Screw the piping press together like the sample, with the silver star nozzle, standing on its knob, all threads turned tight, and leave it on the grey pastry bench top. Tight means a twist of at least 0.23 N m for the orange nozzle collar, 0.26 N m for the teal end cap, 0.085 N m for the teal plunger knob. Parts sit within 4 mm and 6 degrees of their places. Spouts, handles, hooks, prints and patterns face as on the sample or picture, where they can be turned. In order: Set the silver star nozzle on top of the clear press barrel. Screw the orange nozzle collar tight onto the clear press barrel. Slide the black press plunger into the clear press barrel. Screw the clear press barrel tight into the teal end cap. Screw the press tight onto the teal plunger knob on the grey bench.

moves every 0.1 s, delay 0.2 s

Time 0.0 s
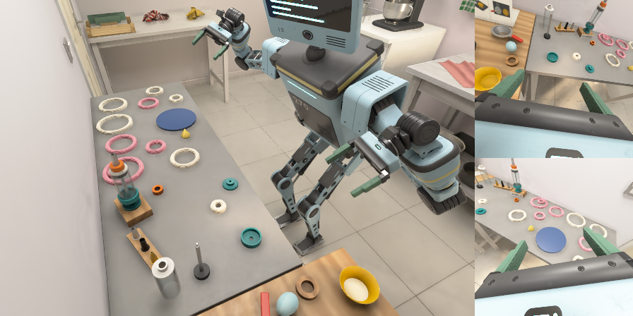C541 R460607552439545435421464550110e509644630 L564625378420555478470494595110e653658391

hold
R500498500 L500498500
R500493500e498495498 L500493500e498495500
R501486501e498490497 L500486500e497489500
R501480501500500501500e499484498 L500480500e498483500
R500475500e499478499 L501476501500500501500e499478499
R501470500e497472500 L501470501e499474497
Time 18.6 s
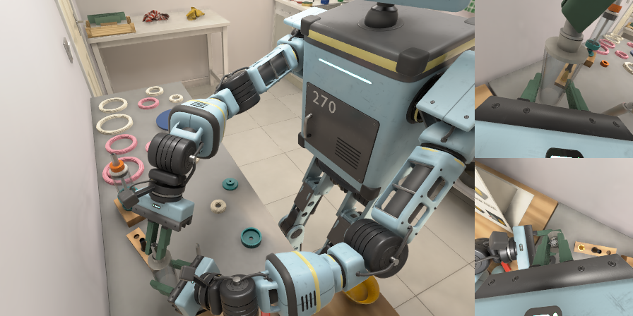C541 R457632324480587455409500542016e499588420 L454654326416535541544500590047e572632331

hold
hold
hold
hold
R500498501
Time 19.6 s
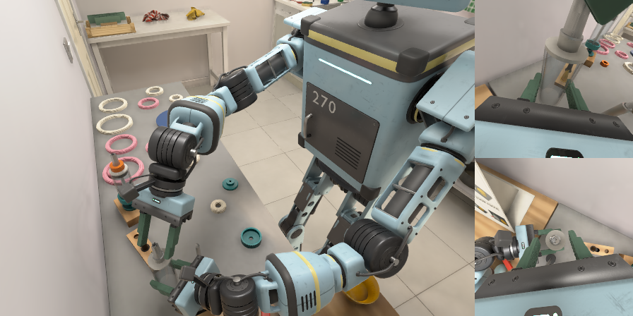C541 R458628325479587455409500542056e497588422 L454654326416535541544500590047e572632331

R490469538503508495500e479498525
R486480547503510494500
R484487551503510493500
R483497554504510493500
R483500554504511494500
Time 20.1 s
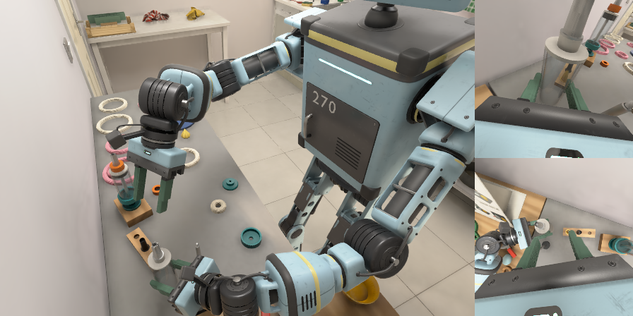C541 R453612344481590461416505553056e486586434 L454654326416535541544500590047e572632330

R484502554504511494500
R484502554504510495500
R483503554504510495500
R483505554504511495500e492509533
R484512552505512494500
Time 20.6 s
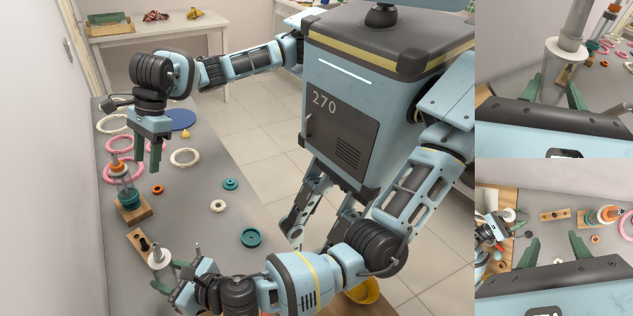C541 R444612373483594470428509569056e476590454 L454654326416535541544500590047e572633330

R485522548505513494500
R488535538505513495500
R491544529505513496500
R494550521505512497500
R495553516504511497500
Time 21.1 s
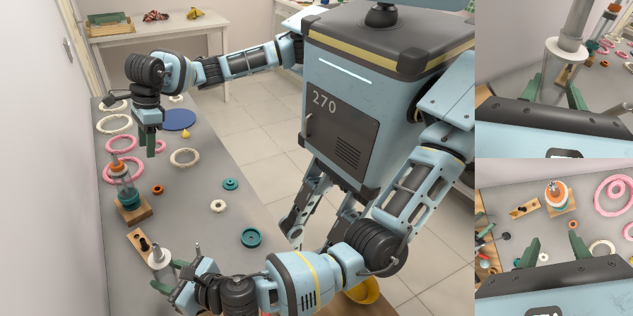C541 R436623397487598482447508584056e473597471 L454654326416535541544500590047e572632331

R496554513504511497500
R496553513504511497500
R496550512504510498500
R497545511504509499500
R498532508503506499500
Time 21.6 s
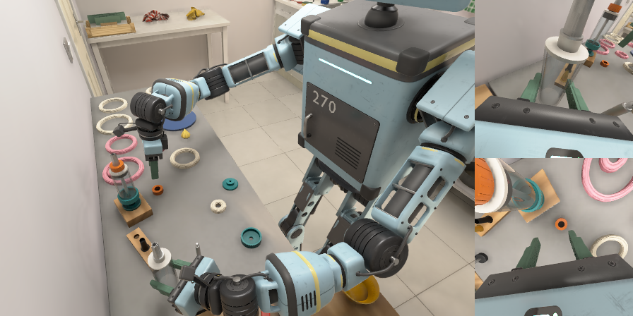C541 R433652406490599493466503594056e476608476 L454654326416535541544500590047e572632331

R499519505502504499500
R499509502
hold
R500500500
hold
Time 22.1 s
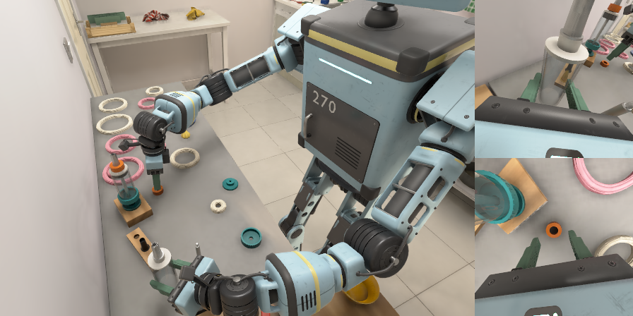C541 R433665409491600498475500597056e479613475 L454654326416535541544500590047e572632331

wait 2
R499505500499500500496
R497511500
R496519500500501501500
R497522499
R498519499500500500500
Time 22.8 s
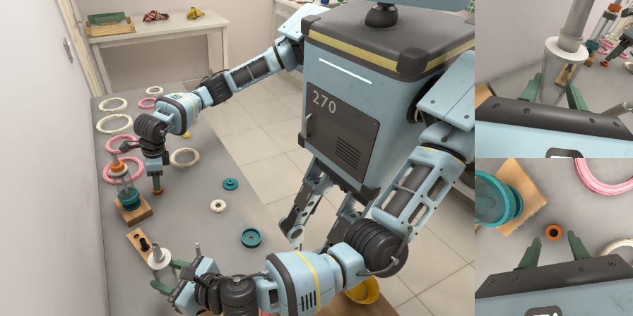C541 R432668409491600497475501597052e479614475 L454654326416535541544500590047e572632331

R498512500
R499506500
hold
hold
R501500500500500500475
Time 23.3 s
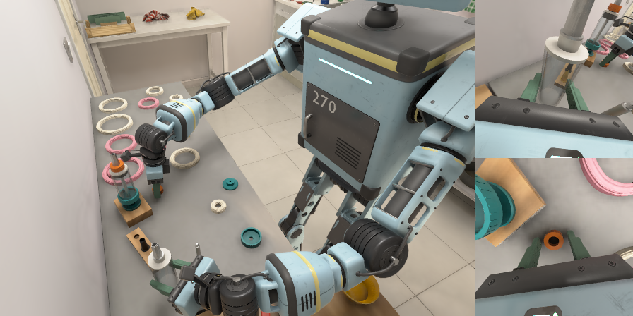C541 R431675409491600497475501597052e480616474 L454654326416535541544500590047e572632331

hold
R500500500
hold
R500499500 L500499500
R500493500 L500493499
R500487502 L501485497
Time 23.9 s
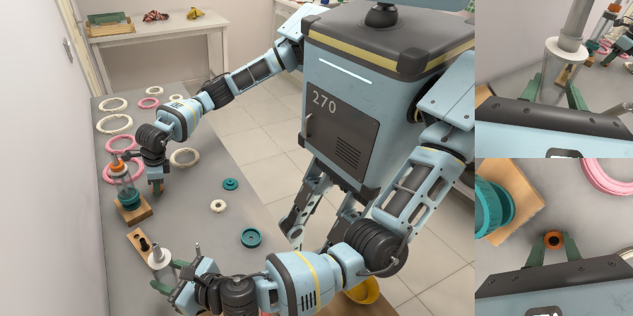C541 R431675409491600497475501597035e481616474 L454654326416535541544500590047e572632331

R502483511500497500500e498499513 L502472494e502496492
R505485522501493500500 L504461493500501500500e502493489
R508492537501489500500 L504452496
R511498547502486499500 L503450503500501500500
R514495543502483499500 L501461521
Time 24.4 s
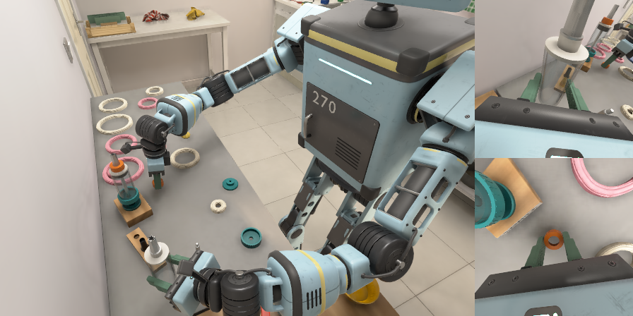C541 R432669413490599497470500596035e480615480 L454643323416535542545500590047e573631327

R515485530502482499500 L500475539500501500500
R515473511502482499500 L498492550500501500500
R514462496502481499500 L497503553
R514456485503481499500 L496509553500501500500e496515523
R515453479503482499500 L496509553500501501500
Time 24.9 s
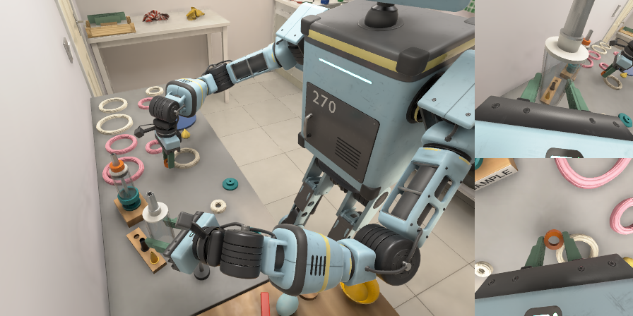C541 R439662431492600497443498582035e481613500 L455626338417535543546500589047e573629325

R516452477502482499500e486473483 L496509554501501501500
R515452478501482499500e485462486 L496510554500501500500
R515452479501482499500e486456486 L496509553500501500500
R515452478501482499500e488454485 L497510553
R515453478502482499500e491453483 L500515552
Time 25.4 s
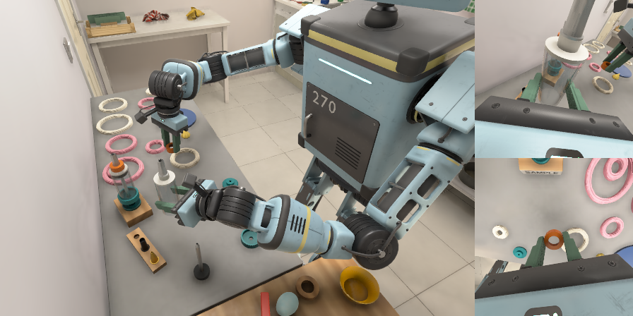C541 R447637421493600498418496557035e474599493 L452631367417535544547500588047e571637338

R515452479502482499500e494452482 L503519550500501500500
R515451478501482499500e498450482 L508524545
R515453478501482499500e502452481 L513532540500501500500
R515452478501482499500e505455479 L517535531500501500500
R515454479501482499500e508456480 L518534522500501500500
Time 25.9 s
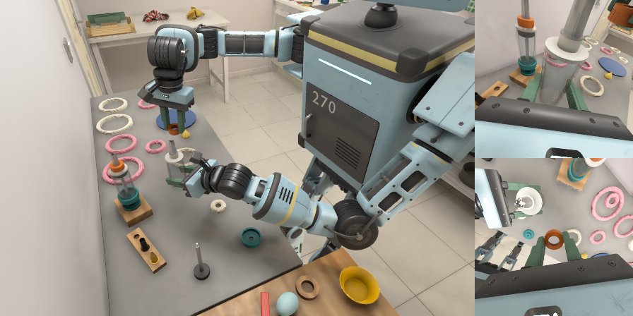C541 R455611409495600499404496526035e470574484 L453641394418535546549500587047e570643354

R513465482501482499500e508465483 L515527514500501500500
R510477486500482499500e506479486 L509516508
R507494492501482499500 L504507504
R505507497501481500500 L501503501
R503522501501481499500
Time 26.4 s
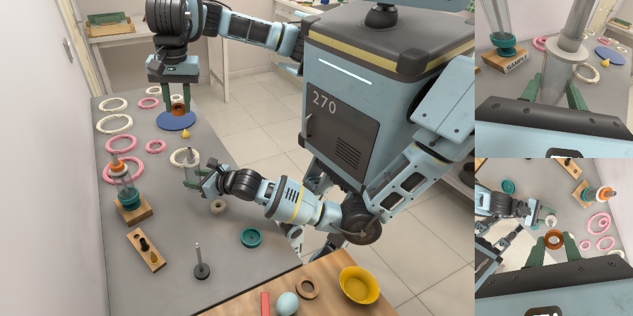C541 R462590399497600499400497492035e473554474 L460656405419535547550500587047e578650360

R501533504500481499500
R500541507500482499500
R500544509501482499500
R500543509501482499500
R499539507500484499500
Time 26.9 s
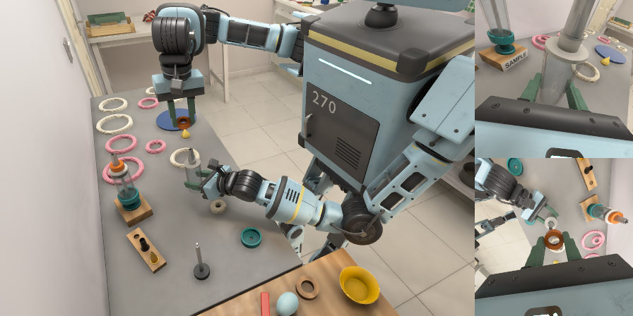C541 R464603400499600500409499458035e472561476 L460657405419535547550500587047e579650360

R500528505500489500500
R500517504500492500500
R500508502500486500500
R500503500500476500500
R500500500501465500500
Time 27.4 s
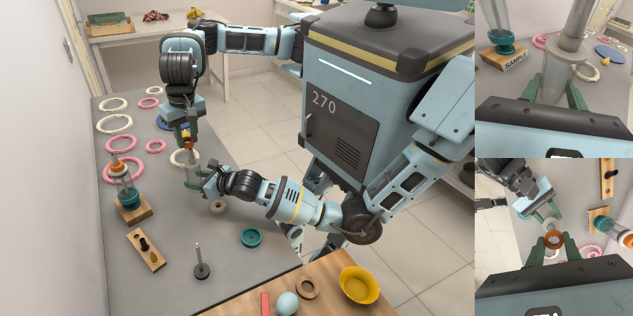C541 R464620403500600500423500436035e470570481 L460657405419535547550500587047e579650360

R500499500501457500500
R500499500500453500500e500498500
R500500500500453500500
R500500500500460500500
R500500500501470500500
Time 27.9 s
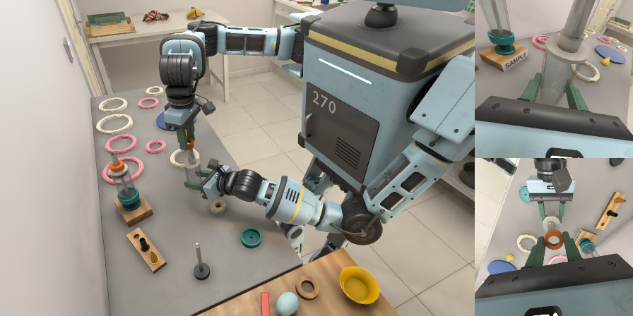C541 R464621403500600500479500402035e470571481 L460657405419535547550500587047e579650360

R500500500501484500500
R500500499500495500500
hold
hold
R501501501500500498500
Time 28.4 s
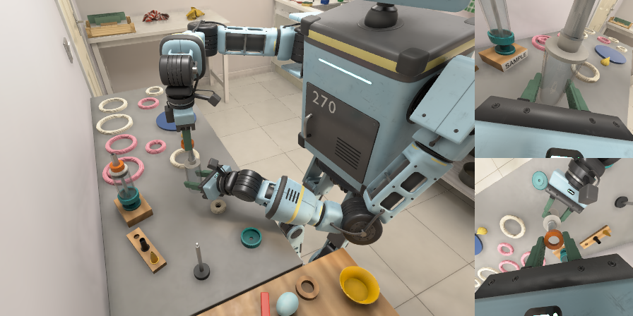C541 R464621403500600500524500403035e470571480 L460657405419535547550500587047e579650361

R502503502501500496500
R503507503502500494500
R504511504502500493500
R502518503
R501523501
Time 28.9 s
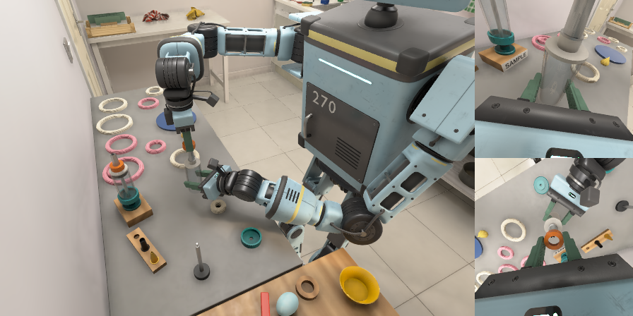C541 R464623404507600502524500403035e470573480 L460657405419535547550500587047e579650361

R500521500
R500514500
R500507500
R500503500
hold
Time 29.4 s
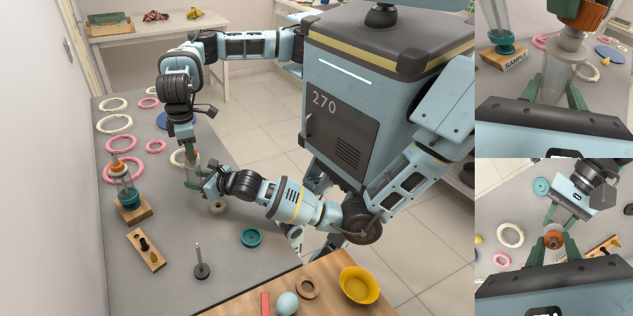C541 R465632405509600503524500403035e470578480 L460657405419535547550500587047e579650360

hold
R500503500500500499500
R500507500
R500509500501500499500
R500508500
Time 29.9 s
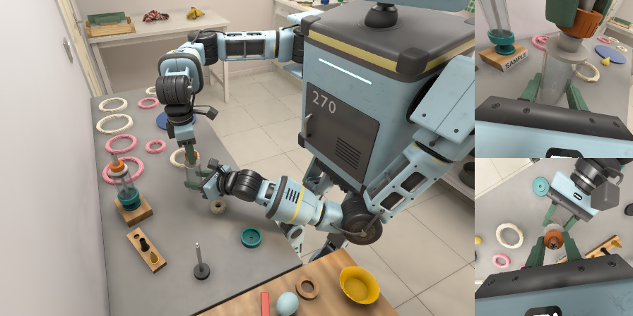C541 R465634405510599502524500403035e470578480 L460657405419535547550500587047e579650360

R500505500
hold
hold
R500501500500511500500
R500501500500525500500
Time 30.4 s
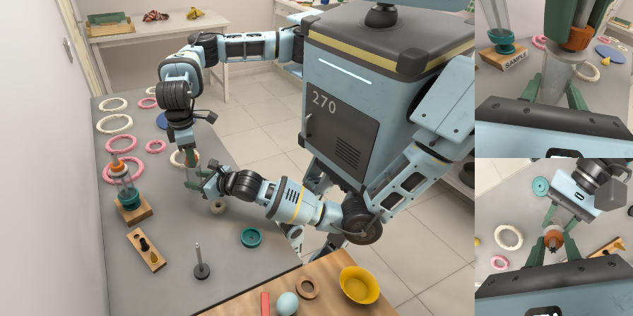C541 R465636405510599503524501403035e470580480 L460657405419535547550500587047e579650360

R500501500500538500500e500498508
R500501500500548500500
R500501500500552501500
R500501500500553501500
R500501500500553500500 L500499500
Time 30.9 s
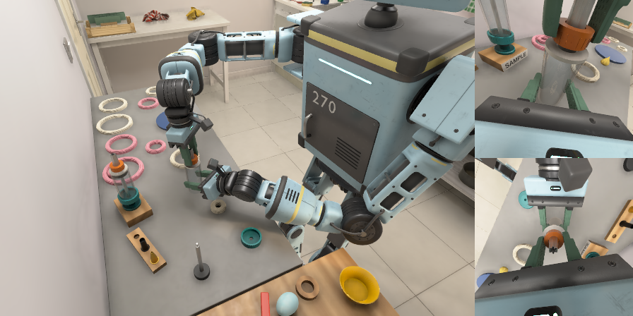C541 R465636405510599497464501407035e470579483 L460657405419535547550500587047e579650360

R500501501500553500500
R500500500500552500500
R501500500500552500500e500496504
R501500500500553500500
R500500500500553500500
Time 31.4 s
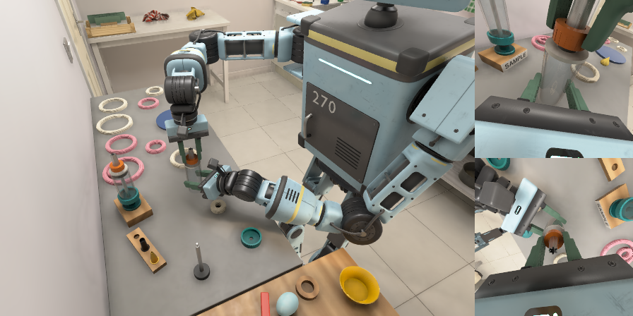C541 R465636405503599490403501478035e470580487 L460657405419535547550500587047e579650360

R500501501500552500500
R500501501500552500500
R500501500500553500500
R501501500500553499500e500498491
R501501500500552499500
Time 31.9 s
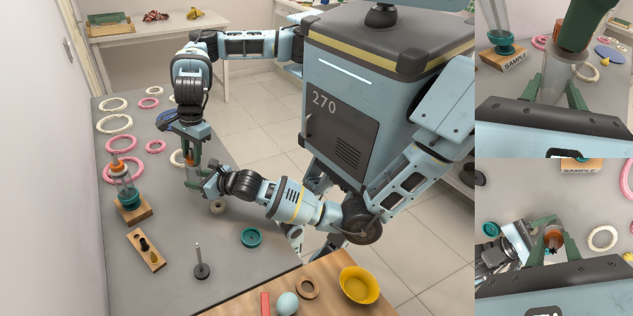C541 R465636405493599492427500568035e470579487 L460657406419534547550500587047e579650360

R501500501500552500500
R501501501500553499500
R500501500500553499500
R500500500500552499500
R501500500500552500500e500499490
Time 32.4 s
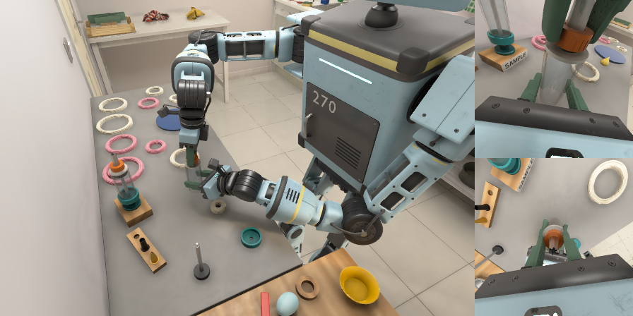C541 R465636405490600501516500599035e470579482 L461657405419535547550500587047e579650360

R501500500500553500500
R501500500500551499500
R501500500500543499500
R501500500500532500500
R501501500500517500500
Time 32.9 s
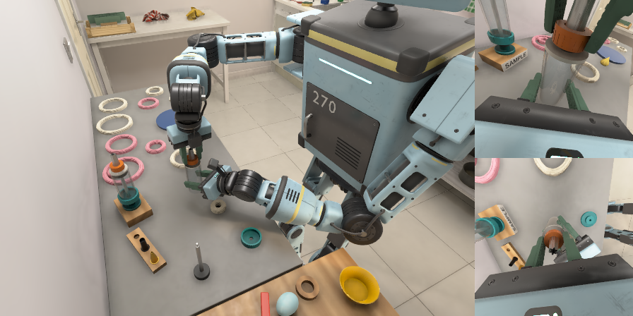C541 R465636405496599509590500545035e470580478 L460657405419535547550500587047e579650360

R501500500500506499500
hold
hold
R500500500500500499512
hold
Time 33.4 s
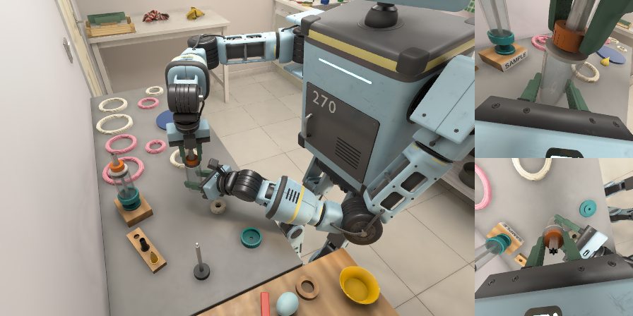C541 R465636405498599510597500523035e470581477 L460657405419535547550500587047e579650360

R500500500
hold
R500500500500493499500
R500500500499481498500
R500500500498468497500
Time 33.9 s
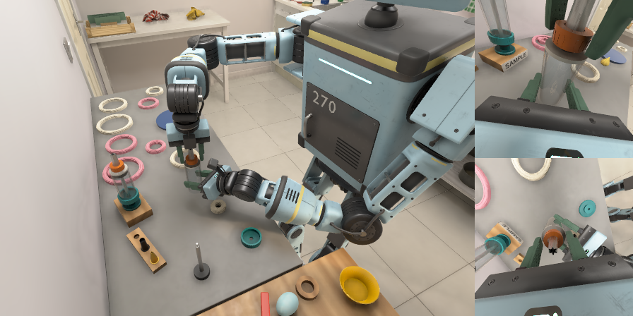C541 R465636405498599510597499525047e470581477 L460657405419535547550500587047e579650361

R500500500498456496500
R500500500498449496500
R500500500498447496500
R500500500498446497500e500496505
R500500500498446498500
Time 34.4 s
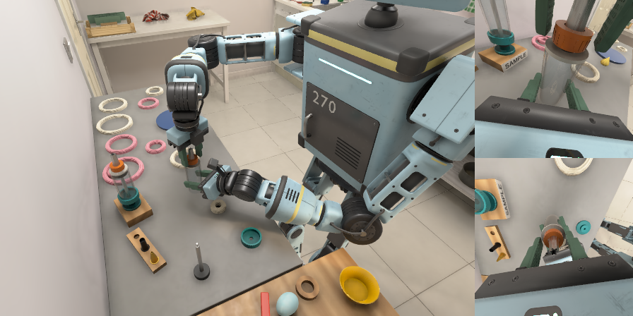C541 R465637405500600505556496583047e470581479 L460657405419535547550500587047e579650361

R500500500498446498500
R501501500498446498500
R500500500498446499500
R500500500499446500500
R500500500500446500500
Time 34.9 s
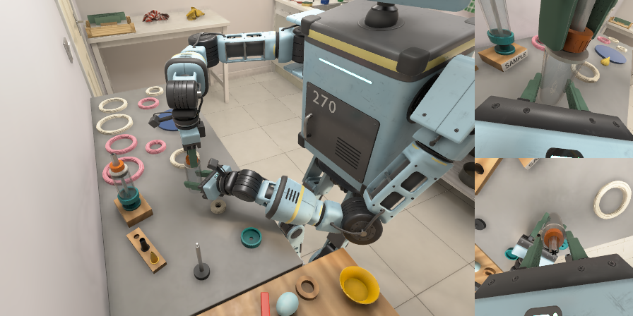C541 R465637405501600501460500592047e470581482 L460657405419535547550500587047e579649361

R500500500500446500500
R500500500500446500500
R500500500500446500500e499496499
R500500500501446500500
R500500500501447500500
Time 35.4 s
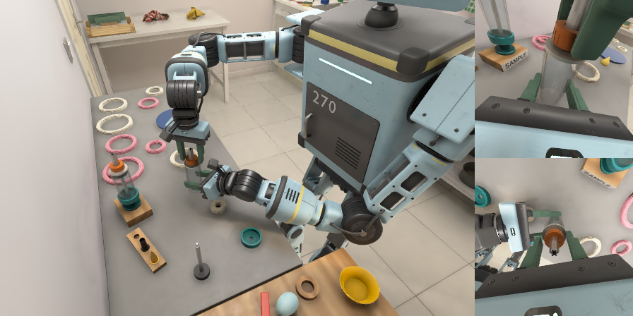C541 R465637405501600500401501515047e470581482 L460657405419535547550500587047e579649361

R500499500500447500500
R500499500500446500500
R500500500500446499500
R500500500500446499500
R500500500500446500500
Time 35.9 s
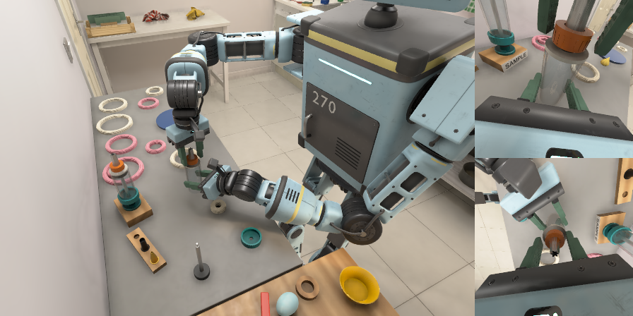C541 R465637405500600501434501425047e470580482 L460657405419535547550500587047e579650361

R500500500500446500500e500496500
R500500500500446500500
R500500500500446500500
R500501500500446500500
R500500500500446500500
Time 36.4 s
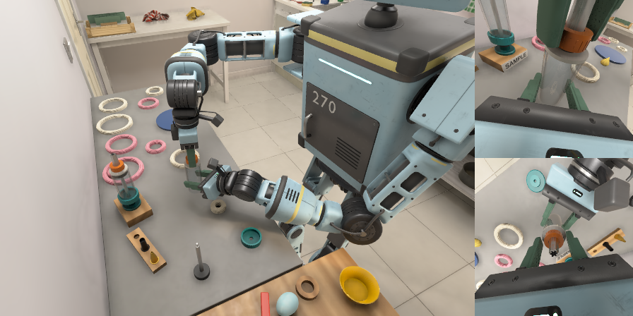C541 R465636405500600500528500404047e470579482 L460657405419535547550500587047e579650361

R500500500500452500500
R500500500501461500500
R500500500501474500500
R500500500500489500500
R500500500
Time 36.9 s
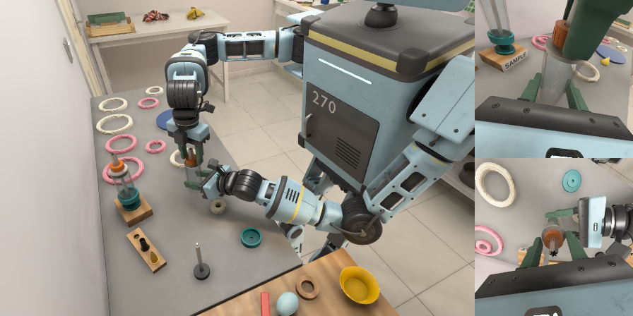C541 R465637405500600501591500458047e470579482 L460657405419535547550500587047e579650361

R500500500500500500500
hold
hold
R500500500500500500480
hold
hold
